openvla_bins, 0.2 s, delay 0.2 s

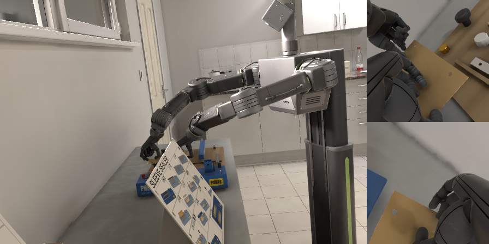R -140 173 1556, 26 96 14, -92 20 33, 18, tips 14 18 91, 14 60 91, 5 37 62, -8 34 56, -18 33 50. L -4 163 1532, 3 98 21, 96 3 -29, 22, tips 13 -14 92, 14 -61 92, 5 -37 63, -9 -34 56, -18 -33 50. Base. Camera 535, -13 -98 -18

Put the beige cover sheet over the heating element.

128 128 127 128 128 128 10 128 128 128 128 128 128 128 128 128 128 128 128 128 128 128 128 128 127 128 128 128 23 128 128 128 128 128 128 128 128 128 128 128 128 128 128 128 134 151 129
